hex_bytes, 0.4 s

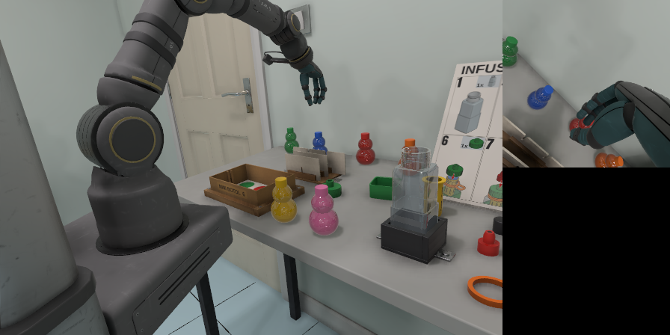R 161 106 903, 0 100 0, 76 0 65, 15, tips 12 26 105, 18 53 105, 3 53 105. Base. Camera 314, -4 29 95, 99 13 0

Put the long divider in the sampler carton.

8037FC9FE800800800D19800800800800800800800800800800800800
